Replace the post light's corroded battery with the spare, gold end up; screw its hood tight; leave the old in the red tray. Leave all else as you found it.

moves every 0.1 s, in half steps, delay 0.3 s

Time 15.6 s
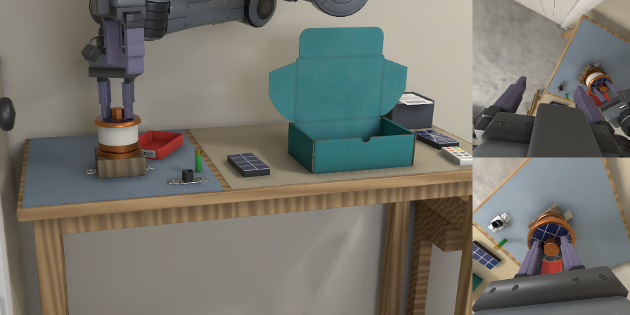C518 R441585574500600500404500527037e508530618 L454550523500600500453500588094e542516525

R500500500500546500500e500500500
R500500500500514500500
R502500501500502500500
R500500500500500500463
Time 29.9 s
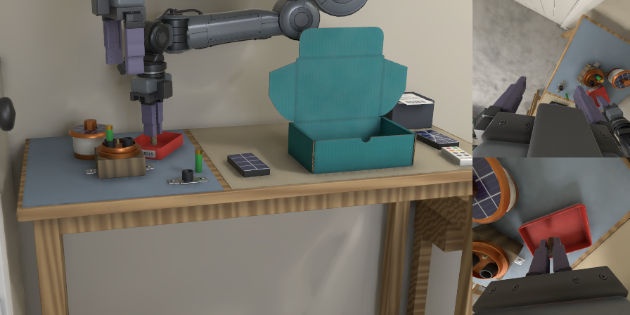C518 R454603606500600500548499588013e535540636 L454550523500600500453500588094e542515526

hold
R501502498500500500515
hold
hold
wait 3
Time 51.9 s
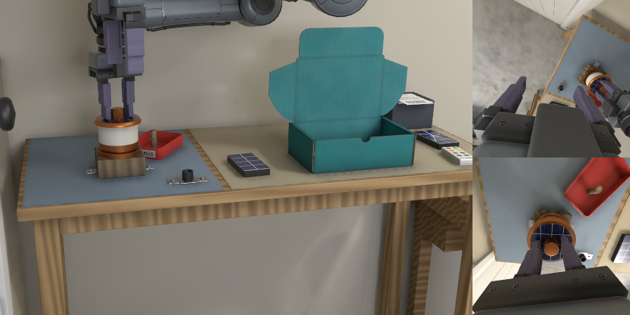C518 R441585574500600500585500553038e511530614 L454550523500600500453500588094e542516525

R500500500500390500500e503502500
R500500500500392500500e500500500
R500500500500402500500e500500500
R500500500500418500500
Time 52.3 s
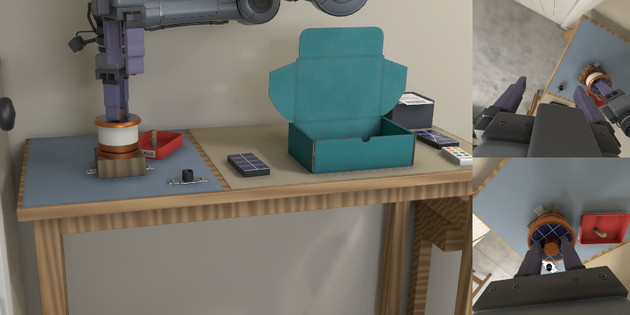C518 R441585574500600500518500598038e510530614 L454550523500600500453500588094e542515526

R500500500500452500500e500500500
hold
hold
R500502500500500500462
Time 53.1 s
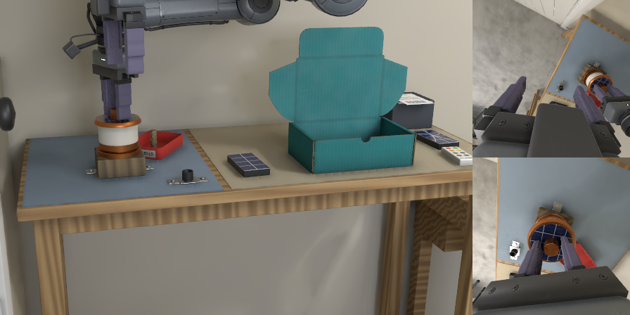C518 R440585574500600500433500574038e510530614 L454550523500600500453500588094e542515526

hold
hold
hold
hold
hold
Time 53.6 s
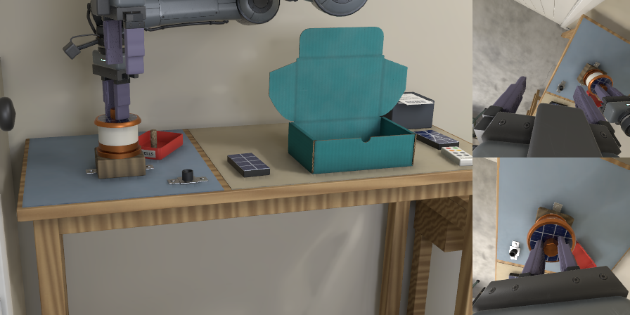C518 R440585574500600500433500574027e510530614 L454550523500600500453500588094e542515526

R500500500500524500500
R500500500500554500500
R500500500500580500500
R500500500500598500500
R500500500500604500500
R500500500500606500500
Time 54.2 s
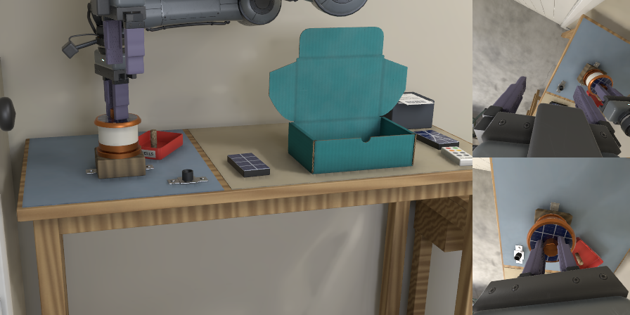C518 R440585574500600500449500586027e511531615 L454550523500600500453500588094e542515526

R500500500500606500500
R500500500500606500500
R500500500500606500500
R500500500500606500500
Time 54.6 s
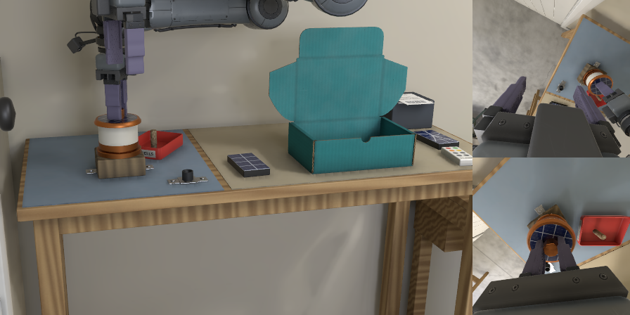C518 R440585574500600500524500597027e515533617 L454550523500600500453500588094e542515526

R500500500500606500500
R500500500500606500500
R500500500500606500500
R500500500500606500500
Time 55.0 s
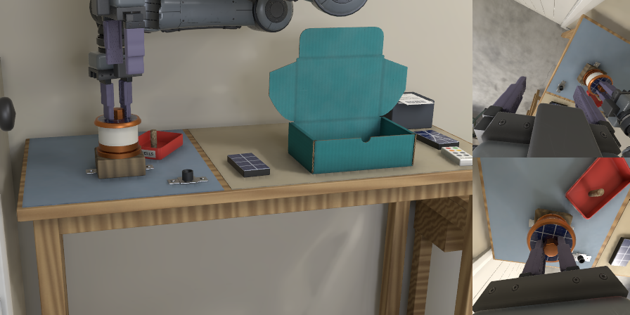C518 R440585574500600500587500548027e518534620 L454550523500600500453500588094e542515526

R500500500500606500500
R500500500500606500500
R500500500500606500500
R500500500500606500500
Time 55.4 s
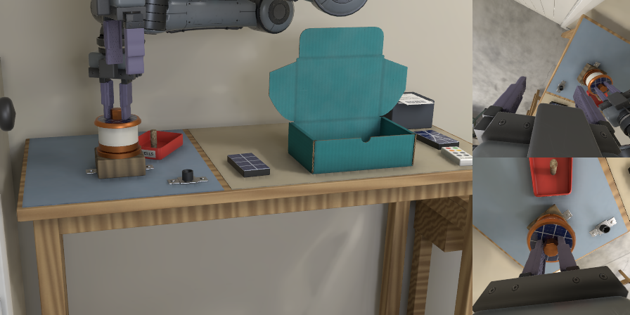C518 R440585574500600500595500469027e518535621 L454550523500600500453500588094e542515526

R500500500500606500500
R500500500500606500500
R500500500500606500500
R500500500500606500500
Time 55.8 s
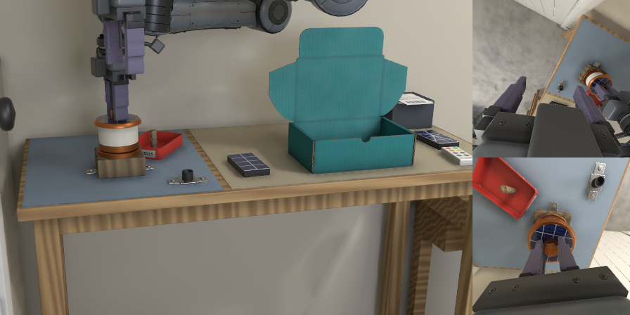C518 R441585574500600500542500409027e517534622 L454550523500600500453500588094e542515526

R500500500500606500500
R500500500500606500500
R500500500500606500500
R500500500500606500500
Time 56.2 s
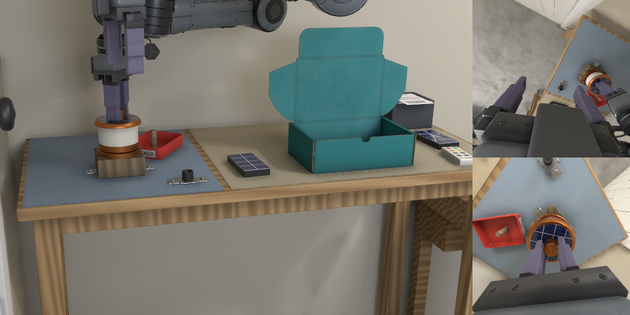C518 R441585574500600500463500407027e514533621 L454550523500600500453500588094e542515526

R500500500500606500500
R500500500500606500500e486492489
R500500500500606500500e495498496
R500500500500606500500e500500500
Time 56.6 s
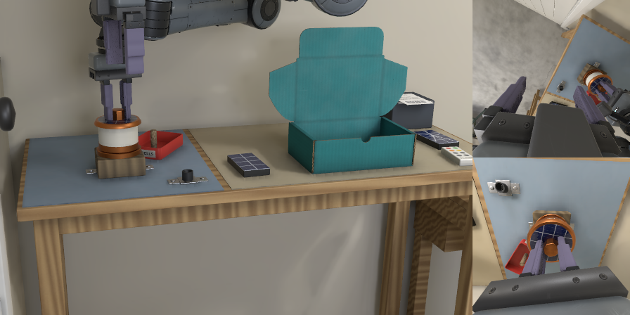C518 R441585574500600500407500464027e510531618 L454550523500600500453500588094e542515526

R500500500500608500500e502500501
R500500500500608500500e502500501
R500500500502606501500e500500500
R500500500502602501500e497498498
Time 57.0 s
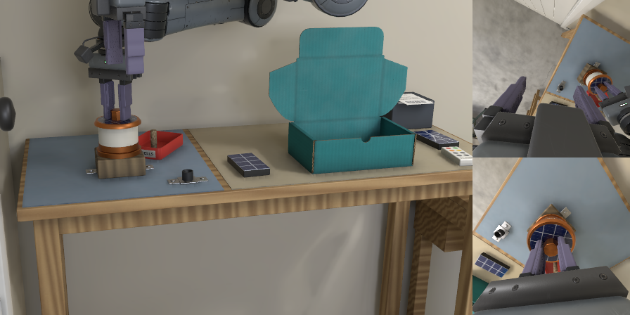C518 R440585574500600500410500543027e508530617 L454550523500600500453500588094e542516525

R500500500500588500500
R500500500500566500500e496498499
R500500500500538500500
hold
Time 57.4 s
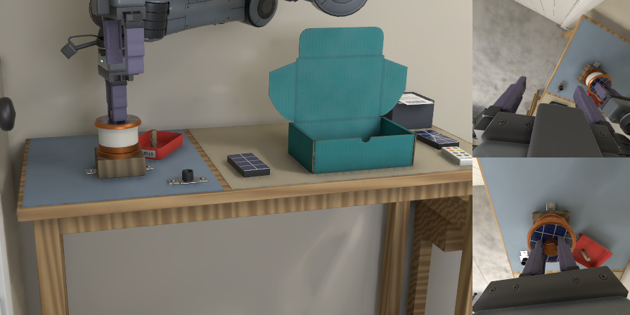C518 R440586574500600500460500591027e509530616 L454550523500600500453500588094e542515526

hold
hold
R503500500500504500513
hold
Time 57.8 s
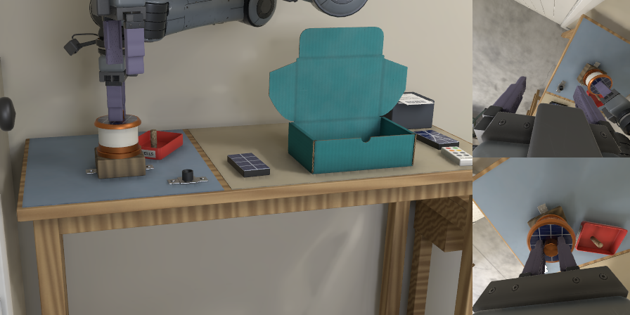C518 R440586574500600500498500600027e508530616 L454550523500600500453500588094e542516526

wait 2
R500500500
hold
R500494500500494500530
R502486501501486498500
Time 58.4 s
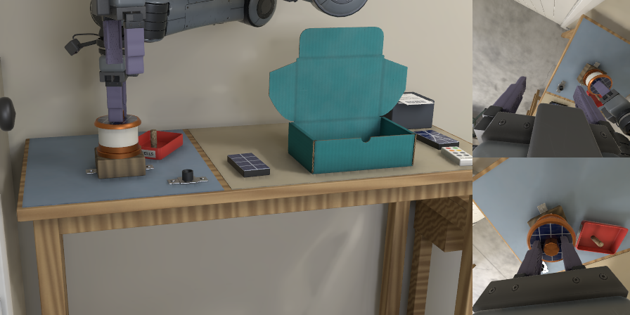C518 R441586574500600500499500600040e508530616 L454550523500600500453500588094e542516525

R499478502500478500500
R498470499500470500500
R503470500500468500500
R500468500500468500500
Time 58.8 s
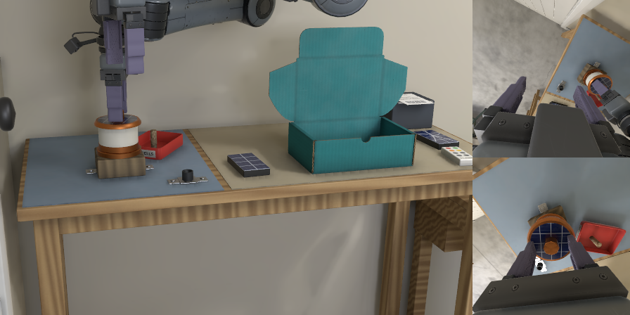C518 R441584574500600500494500600068e507530618 L454550523500600500453500588094e542516525

R500468500500468500500
R500468500500466500500
R500472500500468497500
R500476500498474499500
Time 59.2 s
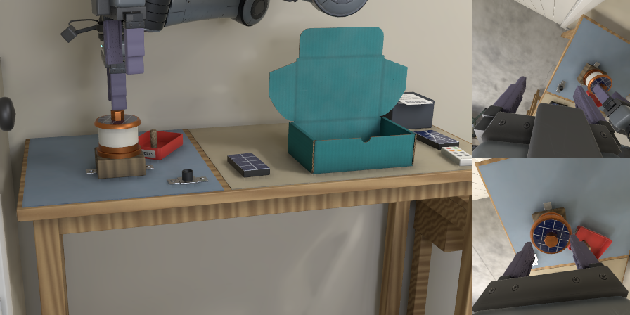C518 R441577574500600500471500596070e504529624 L454550523500600500453500588094e542516526

R500482500500484500500
hold
hold
hold
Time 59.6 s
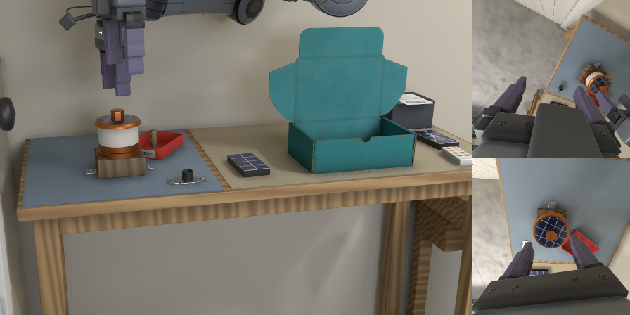C518 R440571574500600500450500586070e502529627 L454550523500600500453500588094e542516526

hold
hold
hold
hold
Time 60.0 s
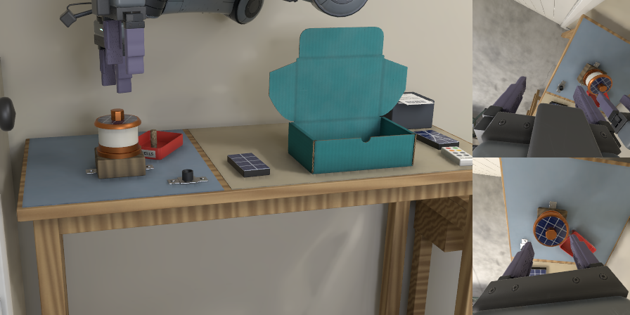C518 R441570574500600500447500585070e502529627 L454550523500600500453500588094e542516525

hold
hold
hold
hold
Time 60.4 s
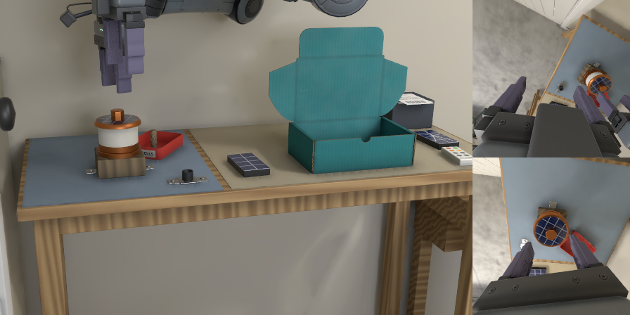C518 R441570574500600500447500585070e502529627 L454550523500600500453500588094e542516525

hold
hold
hold
hold
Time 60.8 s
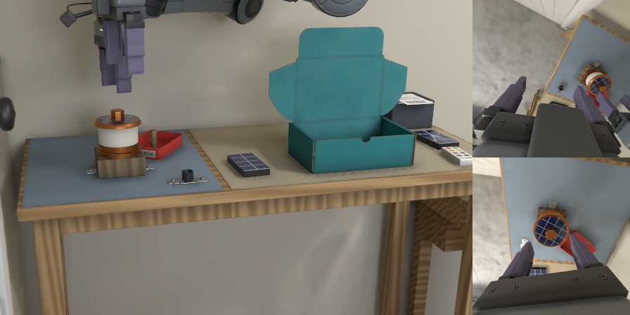C518 R441570574500600500447500585070e502529627 L454550523500600500453500588094e542516525

done
